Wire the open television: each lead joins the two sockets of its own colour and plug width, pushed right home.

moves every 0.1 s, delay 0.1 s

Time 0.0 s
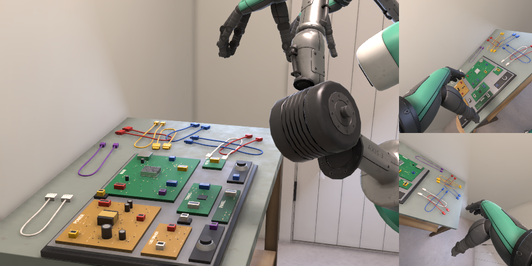C520 R570577602500600500411500546096t515488623i521606624m504606625r487607622l472604602e649580629 L529561506501600499589499454096t515512623i521394624m504394625r487393622l472396602e541570433

hold
R501495499e496500501 L502495499
R503486498501500501500e490498502 L504486498500500501500e502489499
R504477498e488492502 L504477498e504480499
R504472499e488487499 L503472498501500501500e504476500
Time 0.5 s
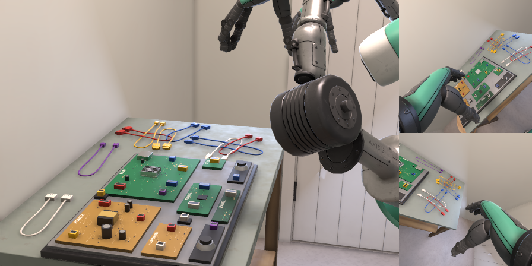C520 R571571602498600501411498546096t515488623i521606624m504606625r487607622l472604602e646578629 L530555506500600500589500454096t515512623i521394624m504394625r487393622l472396602e542565433

R501473500e488486498 L501473499e503477502
R498479500e491487498 L498479501e501480502
R497485501e496487498 L497485502499500499500e501483501
R497492502499500499500e500490498 L497492502e501486498
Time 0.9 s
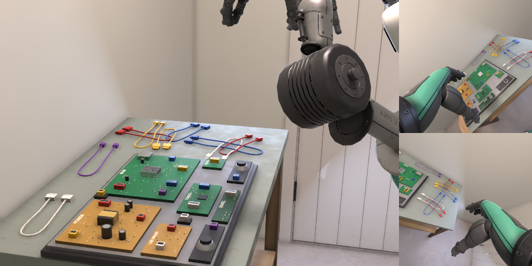C520 R571561601499600500411498545096t515488623i521606624m504606625r487607622l472604602e642572628 L530545506500600500589500453096t515512623i521394624m504394625r487393622l472396602e543556433

R497500502e498498500 L497499502
Re497504499 L497501501
L498502501500500499500
L500498500
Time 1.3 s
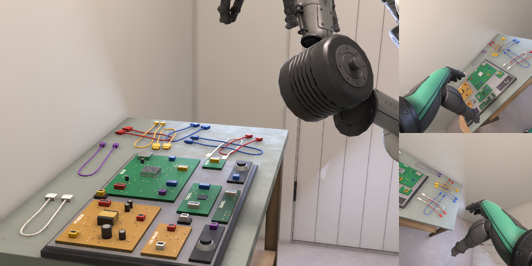C520 R570562602499600499411500545096t515488623i521606624m504606625r487607622l472604602e642572628 L529545506501600500589499453096t515512623i521394624m504394625r487393622l472396602e543555433

hold
B501501501
B505506505
L499499500 B512513512
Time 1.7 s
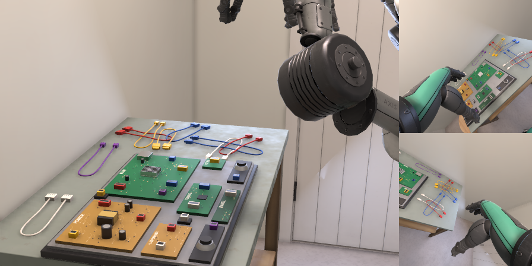C520 R570562601499600499411499545096t515488623i521606624m504606625r487607622l472604602e640572628 L529545505500600500589499454096t515512623i521394624m504394625r487393622l472396602e542555432

B519522519
B525530525
B529535530
L499500497500500500500 B532538533
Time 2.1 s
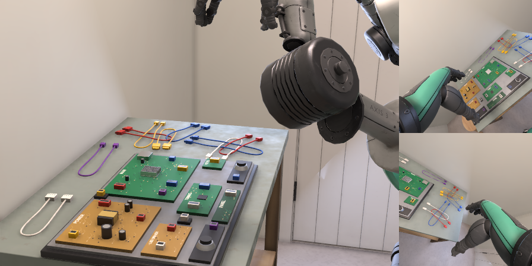C520 R547562589499600499408500539096t515488623i521606624m504606625r487607622l472604602e616572621 L513545491501600500592499460096t515512623i521394624m504394625r487393622l472396602e533555418

B533539534
B531537533
B528534530
B524529525
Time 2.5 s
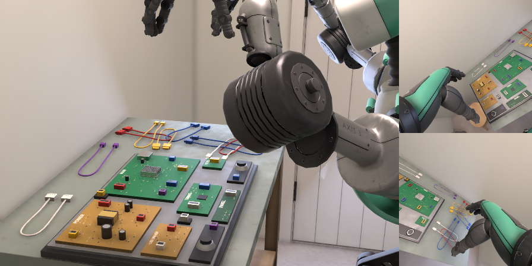C520 R519562570500600500404500529096t515488623i521606624m504606625r487607622l472604602e585572608 L495546468501600500595499470096t515512623i521394624m504394625r487393622l472396602e522555399

L503498501 B519522519
B512513512
hold
hold
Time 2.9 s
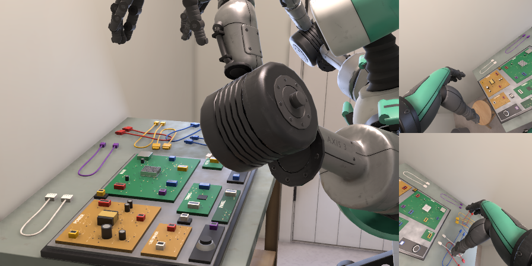C520 R508562561500600500403500526096t515488623i521606624m504606625r487607622l472604602e573572602 L488546459501600500596499473096t515512623i521394624m504394625r487393622l472396602e518555391

hold
hold
hold
hold
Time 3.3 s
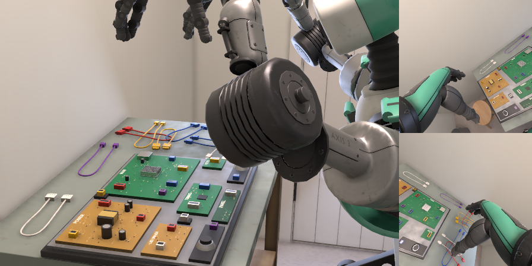C520 R509562562499600499403499526096t515488623i521606624m504606625r487607622l472604602e574572603 L489545460501600500596499473096t515512623i521394624m504394625r487393622l472396602e518555391

hold
hold
hold
Ri499500500m500491500r500498500
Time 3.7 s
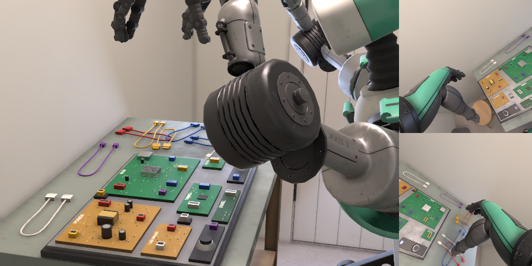C520 R509562562499600499403499526096t515488623i521606624m504606625r487607622l472604602e573572603 L489545460501600499596499473096t515512623i521394624m504394625r487393622l472396602e518555391

Ri497500500m500470494r500475500l501490505
R500500500i495500500m501447474r501445484l504460505 L500500500
Ri495500500m502448453r502440459l507438484
Rm502469456r503460446l506447457
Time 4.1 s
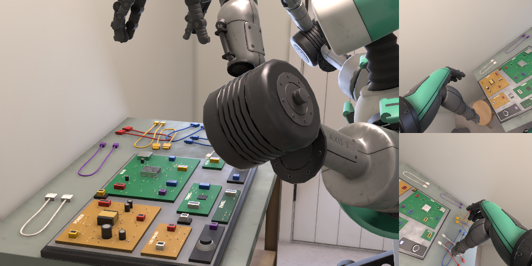C520 R509562562499600499403500526076t515488623i517605624m505554601r488554606l476565607e573572603 L489545460501600500596499473096t515512623i521394624m504394625r487393622l472396602e518555391

Rm501490474r501486460l503474455
Rr501498482l500497472
Rm500499498r500500495l500500493
Rl501500498
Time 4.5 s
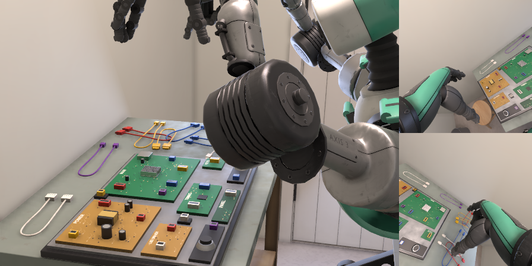C520 R509562562499600499403500526072t515488623i515605624m506543575r490540566l478538562e573572603 L489545460501600500596499473096t515512623i521394624m504394625r487393622l472396602e518555391

Rl501500498
Li499500500m500513500r500505501
Li496500500m500539491r500528499l501515506
Rl500500499 Li495500500m501557468r501560478l505546502
Li495500500m502547453r502560452l507564478
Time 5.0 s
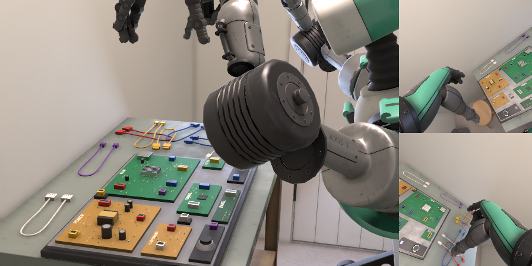C520 R509562562499600499403500526072t515488623i515605624m506543575r490540566l479539560e573572603 L489545460501600500596499473084t515512623i518394624m504432616r486424620l473413609e518555391

Lm502524459r503536447l506549454
Lr502509465l503521458
Ll500500478
Ll500498493
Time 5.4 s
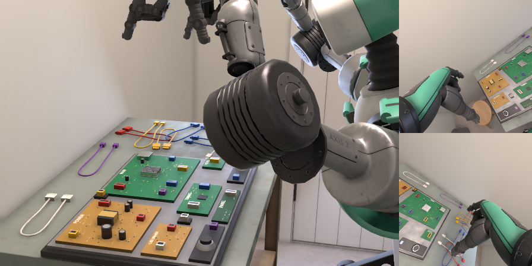C520 R509562562499600499403500526072t515488623i515605624m506543575r490540566l479539560e573572603 L489545460501600500596499473072t515512623i515395624m506456575r490460567l478462563e518555391

Lr500500499
hold
Ll501500499
Ll501500499
hold
R500499498499500500500
R499499492496499501500
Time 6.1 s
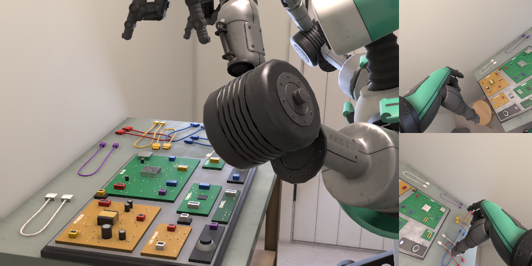C520 R509562562499600499403500526071t515488623i515605624m506543575r490540566l479539560e573572603 L489545460501600500596499473072t515512623i515395624m506456575r490460566l479461560e518555391

R498499484492498502500e501501501
R497499475487498503500e502500501
R497497467482497503500e502500501
R499494459476497503500e501502501
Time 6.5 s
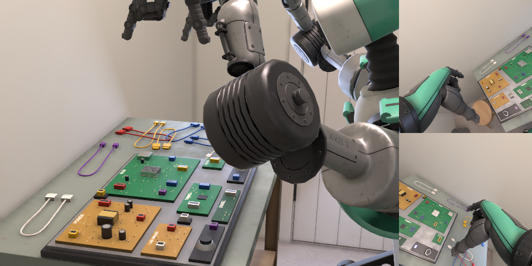C520 R508561551496598481403501522071t515488623i515605624m506543575r490540566l479539560e573572603 L489545460501600499596499473072t515512623i515395624m506456575r490460566l479461560e518555391

R503490451471497501500e502500501
R507485444466497498500e501501501
R513478440460497495500e502501501
R519471439455497490500e503503502
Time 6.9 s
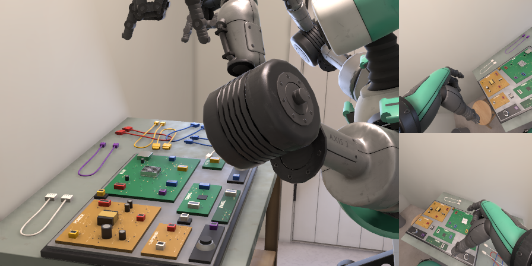C520 R511554526500578437402513515071t515488623i515605624m506543575r490540566l479539560e574572603 L489545460501600499596499473072t515512623i515395624m506456575r490460566l479461560e518555391

R525462441452497483500e503501502
R529454446449497476500e501502501
R531447455448497469500e502501501
R529441466447496462500e503502502
